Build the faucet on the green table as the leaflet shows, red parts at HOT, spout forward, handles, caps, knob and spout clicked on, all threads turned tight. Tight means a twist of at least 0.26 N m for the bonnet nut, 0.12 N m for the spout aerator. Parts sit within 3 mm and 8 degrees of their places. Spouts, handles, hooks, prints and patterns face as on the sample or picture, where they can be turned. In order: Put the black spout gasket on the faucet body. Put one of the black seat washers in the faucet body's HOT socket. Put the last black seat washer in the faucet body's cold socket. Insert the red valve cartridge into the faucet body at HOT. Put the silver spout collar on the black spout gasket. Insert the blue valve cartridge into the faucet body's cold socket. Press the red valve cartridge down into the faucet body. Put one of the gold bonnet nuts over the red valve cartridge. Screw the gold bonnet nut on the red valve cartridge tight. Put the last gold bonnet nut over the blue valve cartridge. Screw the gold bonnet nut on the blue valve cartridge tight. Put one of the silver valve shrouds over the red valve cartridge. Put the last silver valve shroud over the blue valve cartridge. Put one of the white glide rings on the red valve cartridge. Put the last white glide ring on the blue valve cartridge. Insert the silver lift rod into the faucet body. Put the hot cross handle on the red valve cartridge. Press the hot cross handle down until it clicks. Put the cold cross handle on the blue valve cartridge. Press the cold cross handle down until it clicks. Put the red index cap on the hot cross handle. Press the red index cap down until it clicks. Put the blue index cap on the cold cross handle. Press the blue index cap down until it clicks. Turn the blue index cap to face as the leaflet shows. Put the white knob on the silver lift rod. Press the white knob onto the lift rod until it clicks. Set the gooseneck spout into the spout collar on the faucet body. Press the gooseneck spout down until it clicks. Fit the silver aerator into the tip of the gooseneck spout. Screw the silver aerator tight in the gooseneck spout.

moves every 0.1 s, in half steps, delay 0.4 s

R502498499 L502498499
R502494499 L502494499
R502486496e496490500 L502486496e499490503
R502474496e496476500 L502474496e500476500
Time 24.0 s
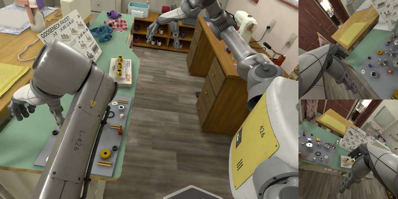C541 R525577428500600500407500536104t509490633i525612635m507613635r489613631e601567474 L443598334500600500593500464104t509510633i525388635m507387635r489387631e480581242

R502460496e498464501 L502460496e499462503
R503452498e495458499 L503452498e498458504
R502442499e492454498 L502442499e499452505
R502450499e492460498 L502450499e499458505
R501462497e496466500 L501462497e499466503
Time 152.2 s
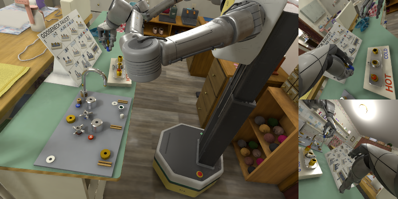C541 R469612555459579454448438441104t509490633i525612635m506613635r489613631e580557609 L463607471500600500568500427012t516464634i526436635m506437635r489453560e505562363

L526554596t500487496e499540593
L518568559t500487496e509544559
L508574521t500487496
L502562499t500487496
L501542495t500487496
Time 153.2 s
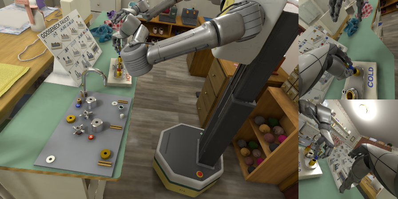C541 R469612555459579454448438441104t509490633i525612635m506613635r489613631e580556609 L473633509500600500567500425011t516464634i526436635m506437635r489453560e501583401

Lt500487496
Lt500487496
Lt500487496
L502498496t500487496
L501498495t500487496
Lt500487496
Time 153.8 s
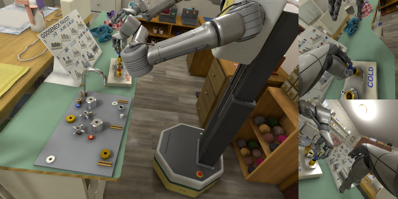C541 R469612555459579454448438441104t509490633i525612635m506613635r489613631e580556609 L473633509500600500567500425011t516464634i526436635m506437635r489453560e501584401

Lt500487496
L502498496t500487496
Lt500487496
L502500496t500487496
L504502495t500487496
L506506494t500487496
L504506495t500487496
L503504498t500487496
L503504498t500487496
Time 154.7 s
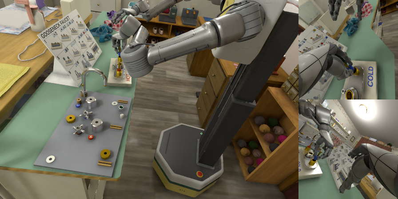C541 R469612555459579454448438441104t509490633i525612635m506613635r489613631e580556609 L473634508500600500567500425011t516464634i526436635m506437635r489453560e501584400

L501504497t500487496
L501504497t500487496
L501504497t500487496
L503506498t500487496
L502506496t500487496
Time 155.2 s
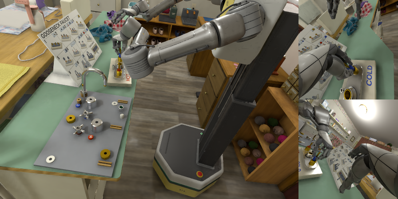C541 R469612555459579454448438441104t509490633i525612635m506613635r489613631e580556609 L474636508500600500567500425011t516464634i526436635m506437635r489453560e502585400

Lt499487496
L501506497t499487496
Lt499487496
Lt499487496
Lt500493498i499504499m500503499
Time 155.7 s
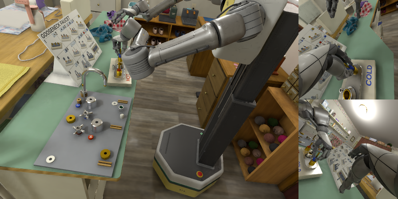C541 R469612555459579454448438441104t509490633i525612635m506613635r489613631e580556609 L474636508499600501566501425011t516464634i526436635m506437635r489453560e502586400

L502504496t500499500i500501500m500501500
L502502496t500501500i500499500m500499500
hold
L502494496t500501500i500499500m500499500
L502476496i500499500m500499500
L502468496t500502500i500498500m500498500
L503478498t500501500
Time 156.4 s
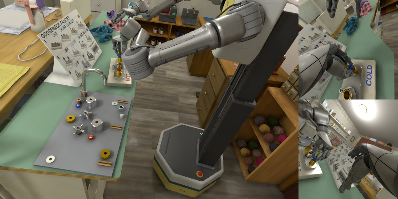C541 R469612555459579454448438441104t509490633i525612635m506613635r489613631e580557609 L473637508500600500567501425014t516466634i526435635m506436635r489453560e502586400

L502492499m500497500r500502504
Li499499500r500501505
Lr500501506
Lt500497500i499504500m501503500r500502508
Lt501495500i500505500m501504500r500502506
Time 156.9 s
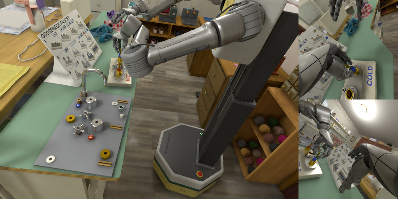C541 R469612555459579454448438441104t509490633i525612635m506613635r489613631e580556609 L474633508500600500567500425018t516467634i526432635m506434635r489453560e501584399

Li500505500m500504500
L502498496t501496500i500504500m500505500
Lt500498500i500501500m500501500
Lt500496499i500502499m500502499r500500499
Lt500501500i500501500m500501500r501500500
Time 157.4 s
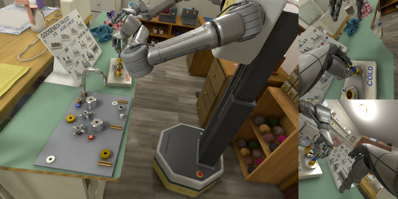C541 R469612555459579454448438441104t509490633i525612635m506613635r489613631e580556609 L474633508500600500567500425012t516464634i525436635m507435635r489457571e501584400

Lt500501500m500500501r500500501
Lt500497499i500502499m500501499r500500499
Lt501493499i499503499m500503499r500500497
Lt500494499r500500497
Lt500497500m500501500r500500497
Lr500500497
Lt500498499i500503499r500500497
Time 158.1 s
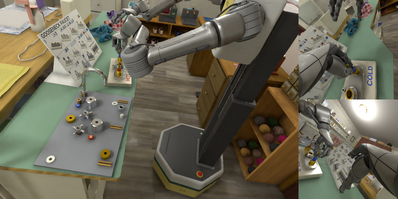C541 R469612555459579454448438441104t509490633i525612635m506613635r489613631e580556609 L474633508500600500567500425003t517459633i525440635m507439634r489457571e501584399

Lt500498499m500501500r500499498
hold
hold
L502500499t500497499r500499499
L502506499m500501499
L502512496t500496499
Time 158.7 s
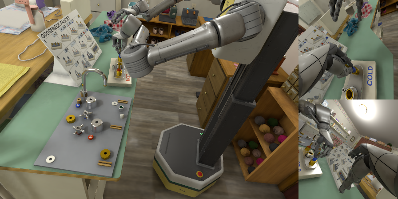C541 R469612555459579454448438441104t509490633i525612635m506613635r489613631e580556609 L474633508500600500567500425001t517458634i525441635m507441635r490456565e501584399

L502514496m500501500
L502516496t500495499i500502500r500500499
L502520496t500496499r500500498
L502522496t500497499
L501522495t500498500
L503524494t500499500i499501500r500500501
